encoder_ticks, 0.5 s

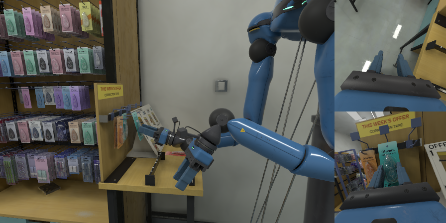R joints -20 1 85 40 30 137, 628 -96 208, 95 0 32, 0 -100 0, 36. L joints -13 -17 132 -15 -84 -156, 430 195 117, 55 14 -82, 24 -97 0, 40. Torso joints 693. Base. Camera 384 719 410, 15 -98 -14, -99 -15 -2
1825,2058,3019,2505,2384,3607,36,1904,1853,3553,1879,1097,273,40,693,0,0,2048

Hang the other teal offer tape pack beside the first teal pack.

1829,2074,2991,2481,2395,3636,0,1904,1853,3554,1879,1097,273,40,693,0,0,2048
